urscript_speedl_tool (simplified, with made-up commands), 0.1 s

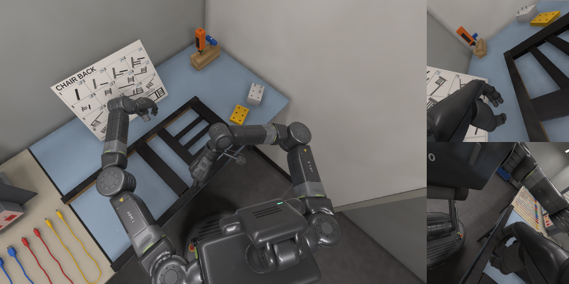R 15 796 212, 0 100 -1, -60 -1 -80, 20, tips 15 29 124, 23 64 125, 6 64 125, -10 40 66, -21 39 60. L -249 867 542, 0 100 0, -51 0 -86, 20, tips 15 -29 125, 24 -65 126, 7 -64 126, -10 -40 66, -22 -39 60. Base. Camera 930, 6 90 43, 100 -7 0

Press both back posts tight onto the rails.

right: speedl(in_tool([0.003, 0.116, 0.043, 0.00, 0.00, 0.00]), a=5)
right: rq_move(202)
right: set_thumb([0.000, 0.000, 0.000])
right: set_index([0.000, 0.000, 0.000])
right: set_middle([0.000, 0.000, 0.000])
right: set_ring([0.000, 0.000, 0.000])
right: set_little([0.000, 0.000, 0.000])
left: speedl(in_tool([-0.013, 0.147, -0.007, -0.01, 0.00, 0.18]), a=5)
left: rq_move(199)
left: set_thumb([0.000, 0.000, 0.000])
left: set_index([0.000, 0.000, 0.000])
left: set_middle([0.000, 0.000, 0.000])
left: set_ring([0.000, 0.000, 0.000])
left: set_little([0.000, 0.000, 0.000])
set_base([0.000, 0.000, 0.00])
